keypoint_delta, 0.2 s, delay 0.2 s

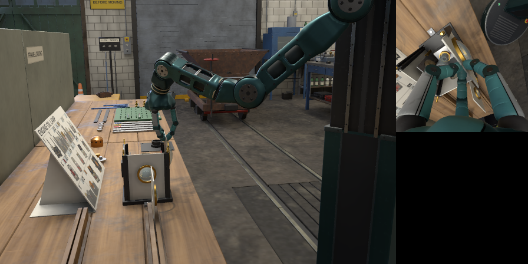R -116 317 1268, 8 100 0, 60 -5 -80, 0, tips 0 -5 150, 9 5 153, -5 3 151. Base. Camera 517, 0 23 97, 100 1 0

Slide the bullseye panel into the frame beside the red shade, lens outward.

R500538500476501533524498469t500525481i462479464m533481467 B500500500
